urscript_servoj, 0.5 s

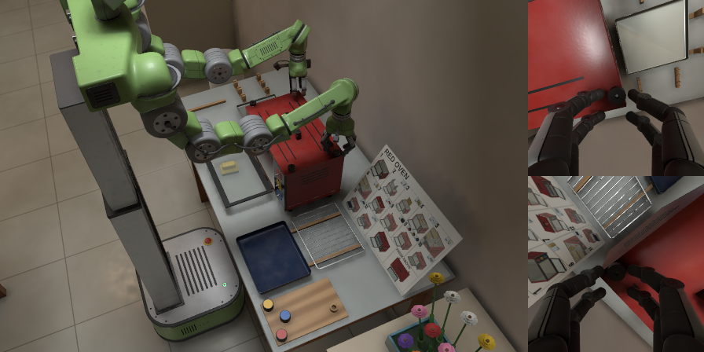R joints -1 28 32 48 127 138 -15, 629 -193 258, 0 0 -100, -80 60 0, 33, tips 18 -24 147, 18 24 146, -18 24 147, -18 -24 147. L joints -5 30 29 48 128 137 26, 633 150 259, 0 0 -100, 29 96 0, 32, tips 19 24 147, 18 -25 147, -18 -24 147, -18 23 147. Torso joints 834. Base. Camera 30 -1133 1442, 21 60 -77, 93 -37 -5
servoj([-0.0115, 0.4944, 0.5591, 0.8309, 2.2196, 2.4105, -0.2629]) # right
rq_move(189) # right
set_thumb([0.018, -0.024, 0.147]) # right
set_index([0.018, 0.024, 0.146]) # right
set_middle([-0.018, 0.024, 0.147]) # right
set_ring([-0.018, -0.024, 0.147]) # right
servoj([-0.0849, 0.5314, 0.5110, 0.8410, 2.2361, 2.3996, 0.4550]) # left
rq_move(190) # left
set_thumb([0.019, 0.024, 0.147]) # left
set_index([0.018, -0.025, 0.147]) # left
set_middle([-0.018, -0.024, 0.147]) # left
set_ring([-0.018, 0.023, 0.147]) # left
set_torso([0.834])
set_base([0.000, 0.000, 0.0000])

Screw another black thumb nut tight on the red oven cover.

servoj([-0.0143, 0.3278, 0.8242, 0.7024, 2.2623, 2.3486, -1.3348]) # right
rq_move(188) # right
set_thumb([0.018, -0.025, 0.147]) # right
set_middle([-0.018, 0.023, 0.146]) # right
set_ring([-0.018, -0.023, 0.146]) # right
servoj([-0.0564, 0.5677, 0.3514, 1.0068, 2.1706, 2.4823, 1.4784]) # left
rq_move(189) # left
set_middle([-0.018, -0.023, 0.147]) # left
set_ring([-0.018, 0.024, 0.147]) # left
set_torso([0.837])
set_base([0.000, 0.000, -0.0003])
